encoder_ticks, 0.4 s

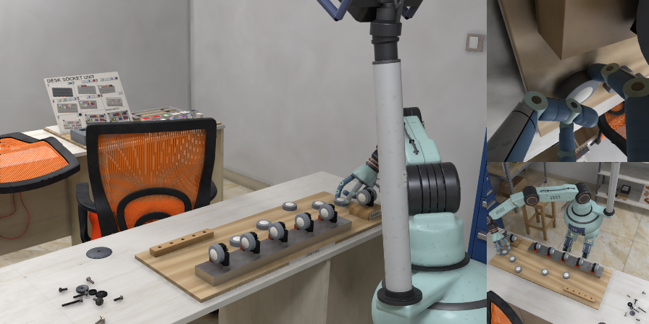R joints 49 68 47 44 77 -127, 487 -389 19, 31 52 -80, 39 69 60, 44, tips 0 24 114, 30 16 149, -29 15 149. Torso joints 214. Base. Camera -651 1129 748, 71 -64 -30, -67 -75 2
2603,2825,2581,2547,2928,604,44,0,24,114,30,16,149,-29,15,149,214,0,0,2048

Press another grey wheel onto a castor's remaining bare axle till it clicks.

2604,2809,2594,2545,2931,614,28,0,23,114,16,9,146,-14,9,145,214,0,0,2048
